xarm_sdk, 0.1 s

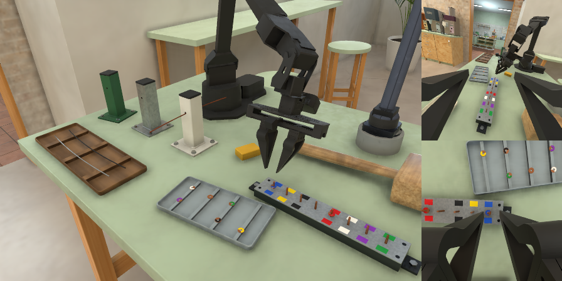R 324 -91 72, 32 0 -95, 10 -99 3, 23. L 327 202 204, 17 -98 -7, -98 -17 11, 66. Camera 758 180 419, -61 -62 -50, -69 72 -5
right.set_servo_cartesian([324.5, -91.5, 72.5, 178.0, -18.6, 6.1])
right.set_gripper_position(294)
left.set_servo_cartesian([327.4, 201.7, 204.2, 123.9, -82.7, -24.0])
left.set_gripper_position(850)

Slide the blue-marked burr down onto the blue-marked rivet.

right.set_servo_cartesian([312.5, -107.5, 109.1, 178.3, -18.7, 6.2])
left.set_servo_cartesian([327.5, 201.7, 204.2, 124.4, -82.7, -24.5])
